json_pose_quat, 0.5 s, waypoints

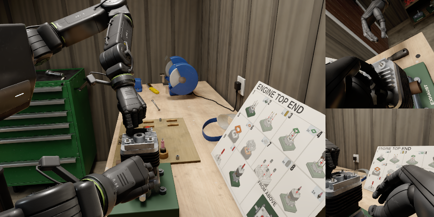R 482 -99 175, -18 76 -63, 79 49 36, 11, tips 13 27 105, 18 51 105, 3 51 105, -10 52 102, -23 53 92. L 426 63 187, -1 2 -100, -62 79 2, 1, tips 14 -29 90, 18 -47 92, 6 -37 55, -8 -33 50, -17 -33 45. Base. Camera 625 -478 462, -18 92 -35, 98 18 -4
{"right": {"position": [0.482, -0.099, 0.175], "rotation": [0.265, -0.373, -0.821, -0.342], "gripper": 0.011, "thumb": [0.013, 0.027, 0.105], "index": [0.018, 0.051, 0.105], "middle": [0.003, 0.051, 0.105], "ring": [-0.010, 0.052, 0.102], "little": [-0.023, 0.053, 0.092]}, "left": {"position": [0.426, 0.063, 0.187], "rotation": [0.001, 0.325, -0.946, -0.010], "gripper": 0.001, "thumb": [0.014, -0.029, 0.090], "index": [0.018, -0.047, 0.092], "middle": [0.006, -0.037, 0.055], "ring": [-0.008, -0.033, 0.050], "little": [-0.017, -0.033, 0.045]}, "base": [0.000, 0.000, 0.000]}

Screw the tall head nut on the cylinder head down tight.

{"right": {"position": [0.481, -0.098, 0.175], "index": [0.018, 0.051, 0.106], "ring": [-0.010, 0.051, 0.102], "little": [-0.023, 0.054, 0.092]}, "left": {"position": [0.427, 0.061, 0.188], "rotation": [0.000, -0.118, -0.993, -0.002], "gripper": 0.000, "thumb": [0.015, -0.035, 0.087], "index": [0.017, -0.038, 0.087], "middle": [0.006, -0.038, 0.053], "ring": [-0.009, -0.034, 0.048], "little": [-0.017, -0.034, 0.043]}}
